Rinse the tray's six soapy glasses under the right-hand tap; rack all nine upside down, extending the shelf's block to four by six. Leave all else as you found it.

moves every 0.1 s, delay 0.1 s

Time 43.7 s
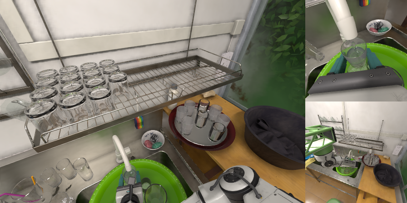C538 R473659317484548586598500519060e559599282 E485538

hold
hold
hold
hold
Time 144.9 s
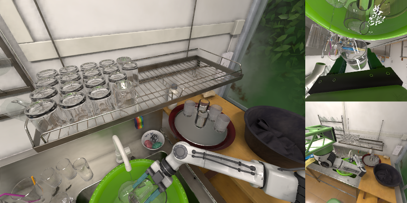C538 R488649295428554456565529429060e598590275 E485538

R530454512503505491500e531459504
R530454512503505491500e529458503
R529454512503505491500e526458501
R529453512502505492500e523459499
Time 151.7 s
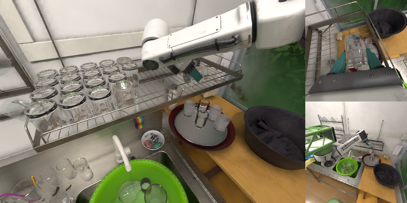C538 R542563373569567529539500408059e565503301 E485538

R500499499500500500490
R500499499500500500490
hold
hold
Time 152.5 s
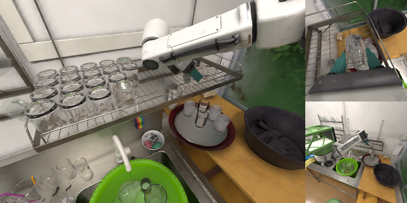C538 R542563373568567528539500408058e565503301 E485538

R500495499499501505500
R499489498497503510500
R499484497495505514500
R497483497494505516500e509491495
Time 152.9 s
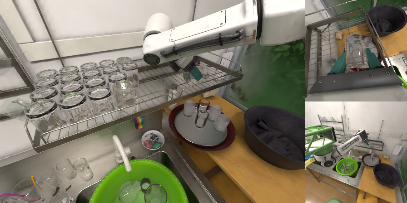C538 R542561373564572526537500407058e567502301 E485538

R496484497494505517500e509491495
R494485496495506518500e509494496
R492488495496506518500e510497497
R490490495497506517500e510499497
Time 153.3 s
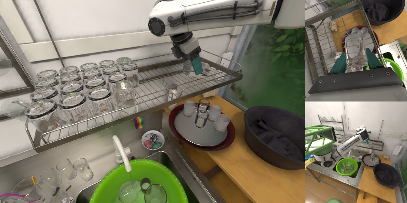C538 R540555372546588515529501404058e571499299 E485538

R487492494497507517500e509500498
R485494494497507518500e511501498
R485495494497507518500e512502498
R485495494498507518500e514503497
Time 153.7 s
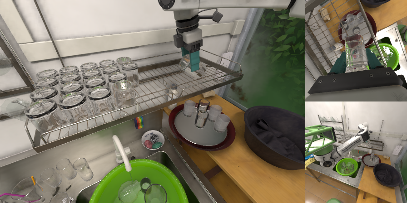C538 R535552369523597507519503402058e575499298 E485538

R484495494498507518500e514504497
R485494494498507518500e515504497
R484494494498507518500e516505497
R482495493498507517500e516506497
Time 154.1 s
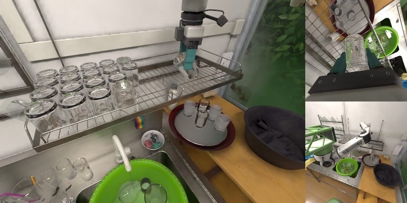C538 R528550367497600503508503400058e581500296 E485538

R478498492499508517500e517508497
R474499491499508518500e519509495
R471501489500508518500e520510495
R468503487501508517500e519511495
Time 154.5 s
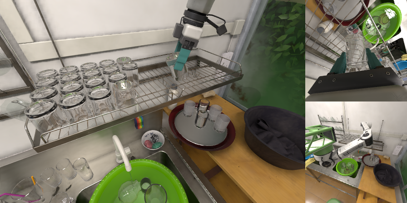C538 R519549364472596503496502400058e588503295 E485538

R464505486502509517500e518513496
R461507485502509517500e516513496
R459507484503509517500e513511497
R459508483503509516500e510510498
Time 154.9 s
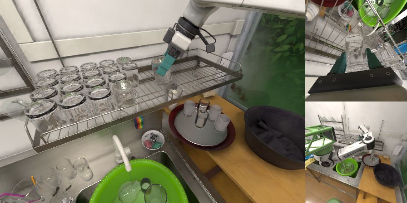C538 R504551358451586510483502401058e595508293 E485538

R465507486502508514500e506507499
R473506489502506511500
R485504493501503506500
R494501497
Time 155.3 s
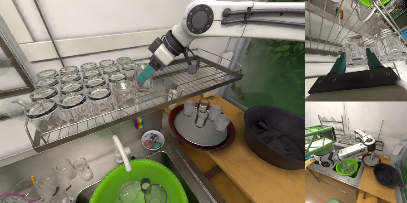C538 R489554352436575519471500404058e598511293 E485538

hold
hold
hold
hold
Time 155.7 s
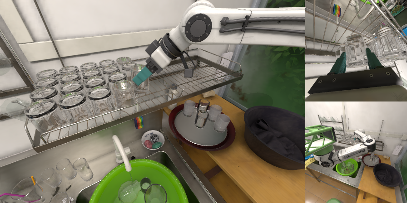C538 R488555352435573520471500404058e598512293 E485538

R496503500
R492506500
R492507500
R495505500500501500510
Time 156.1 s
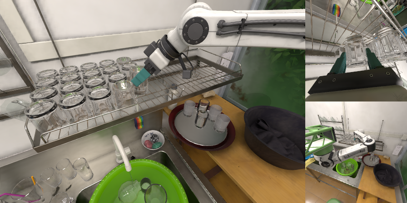C538 R486556352435573520471500404058e597512294 E485538

R498502500500501500508
R499500499
hold
hold
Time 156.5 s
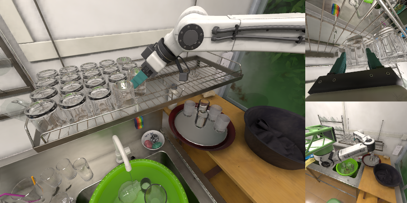C538 R485557352435573520470500405062e596513294 E485538

hold
hold
hold
hold
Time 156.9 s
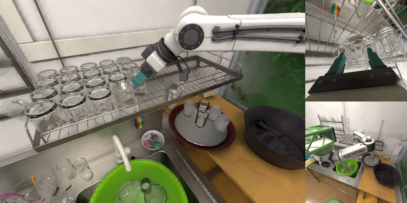C538 R485557352435573520470500405066e596513294 E485538

R508488497
R518476494500499500510e514489489
R527473489500497498500e519487485
R532479484500494495500e520490484
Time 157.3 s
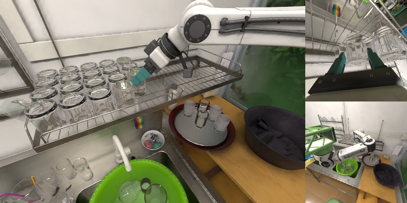C538 R488553351435573520470500405066e599511292 E485538

R538487479500490491500e521493483
R544495475500486488500e520494483
R546500473500485487500e520496483
R546501472499485487500e518494483
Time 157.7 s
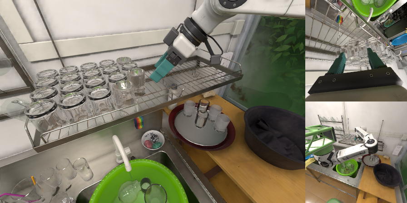C538 R504547342442580512483503401066e607507285 E485538

R546501473499485486500e516493483
R546502474500484486500e514492483
R544505476500485486500e513492483
R542508480501486485500
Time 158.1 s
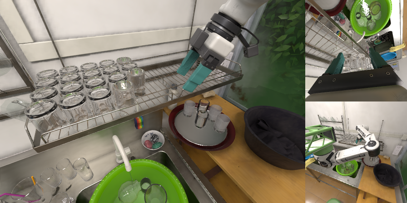C538 R523547331457590501506504400076e615504277 E485538

R539513484502486485500
R536517488504487485500
R532522492505488484500e509509495
R529526496506488484500e507513499
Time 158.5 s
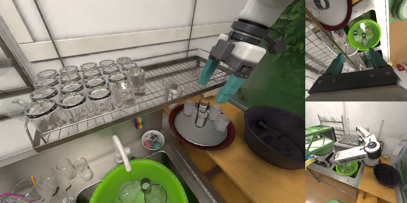C538 R540552324477597498526504404076e620503271 E485538

R525531500507489485500
R522533503508490485500
R520534506509490485500
R518535507509490485500
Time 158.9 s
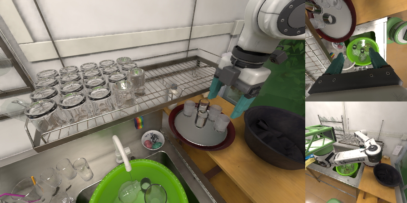C538 R551565324499600506542506410076e622508271 E485538

R518536507510491485500e498505504
R518536508510491485500
R518535508510491485500
R517535508510490485500
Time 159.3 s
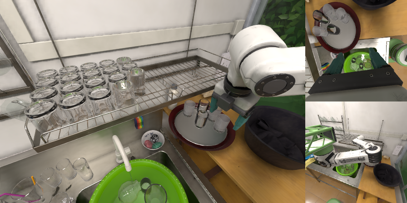C538 R559580327519596521556507417076e622511273 E485538

R516534509510490485500
R515533510510490486500
R511533514510490487500
R507532517511489487500
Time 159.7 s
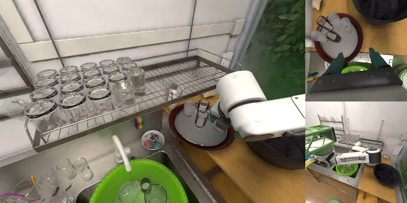C538 R566595331534586537569504427076e621518277 E485538

R503530522512489488500e488522516
R499529526512488489500e487524516
R494528530512487491500e485524516
R489527534512486492500e487534513
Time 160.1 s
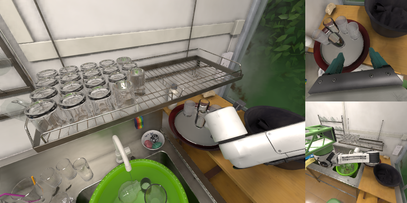C538 R567608340541572556580502440076e616528283 E485538

R486525536513486493500e494550504
R485524536513486493500e496559498
R487520531511488494500e497549495
R490515524508491495500e496536495
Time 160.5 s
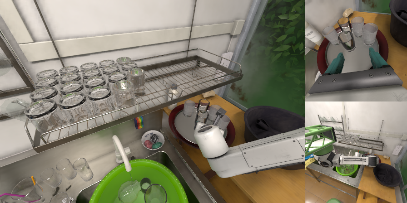C538 R562620354535556575590501457076e612546286 E485538

R495508514505495497500e497520497
Re500508498
R500499501
hold
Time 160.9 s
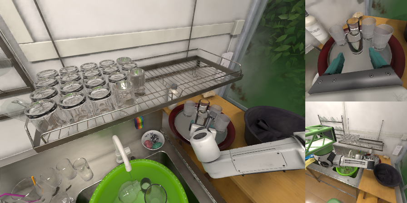C538 R559624361531548582594499465076e611556285 E485538

hold
hold
R504501511e502507496
R508504521e502513494
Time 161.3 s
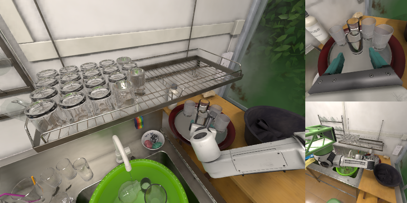C538 R559624361530548582594500465076e611556285 E485538

R510507526e499511497
R509509525
R507509521
R506508516
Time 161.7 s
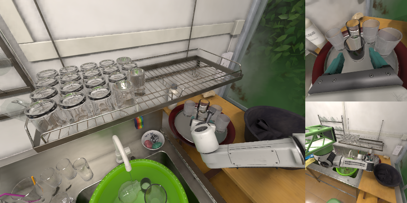C538 R563627371531548582594500465076e610561284 E485538

R505507513
R504506511
R502504507
hold
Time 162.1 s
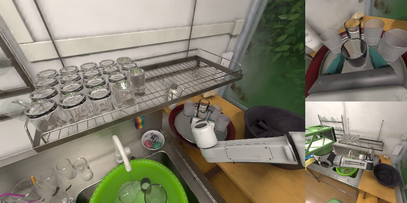C538 R565630377531548582594500465076e608562285 E485538

hold
R501499500500500500460
R501499500500500500460
R500500500500500500460
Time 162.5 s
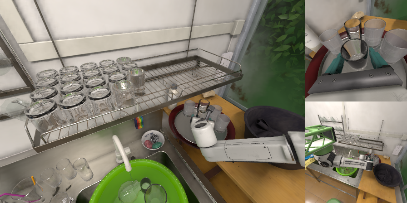C538 R565630378530548582594500465076e607562285 E485538

R500500499
R500500499500500500460
R500499500500500500490
R500499500500500500490
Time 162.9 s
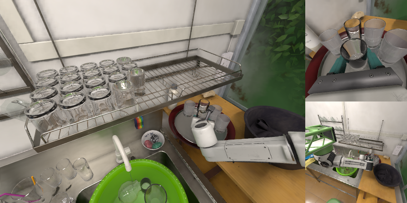C538 R565631378530548582594500465060e608562285 E485538

R500499500500500500490
R500499500500500500490
hold
hold
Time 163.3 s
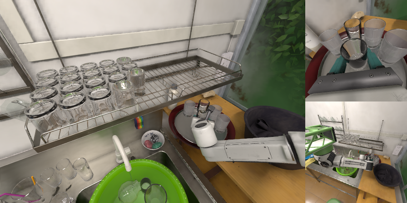C538 R565631378530549582594500465060e607562285 E485538

hold
hold
hold
hold
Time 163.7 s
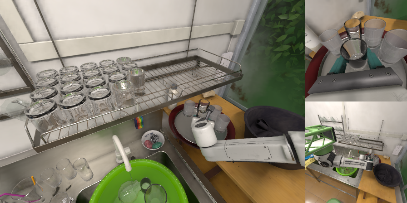C538 R565630378530549582594500465060e607562285 E485538

R499485495
R496473488
R490473472
R484482458
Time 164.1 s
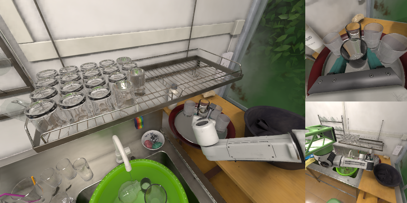C538 R565625376530549582594500466060e610559285 E485538

R481490450e508501493
R481495448e504507494
R481494447497502502500e502508495
R483492449493504504500
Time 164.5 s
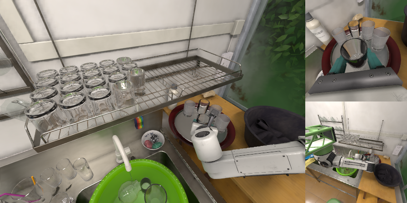C538 R558620356530549582594500466060e613559282 E485538

R489488462489506507500
R495486475487508509500
R498484484485508509500
R499484487485508509500
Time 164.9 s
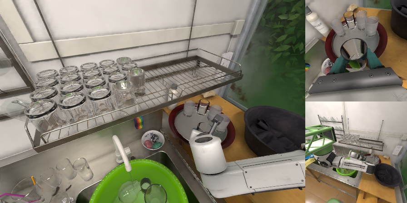C538 R553615340531562572591503458060e615560279 E485538

R500484489485508509500
R500484488485508509500
R499483488485508509500e503490501
R499483488485509510500e503477504
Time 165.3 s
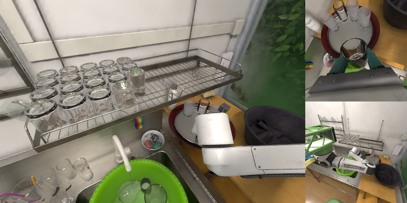C538 R553608335529580552585504447060e617559278 E485538

R499481489485508510500e506463504
R499478489486508511500e506467501
R498475490486508511500e505479499
R498472491486507512500e506488496
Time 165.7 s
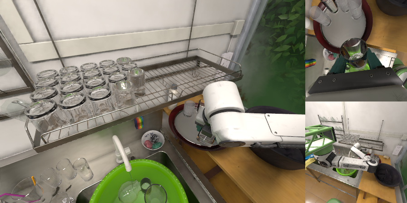C538 R552601330521593531577504437060e619547279 E485538

R497468492487507513500e508489494
R497465493489507514500e507480494
R497462495490507515500e509473492
R496459497490506516500e509477492
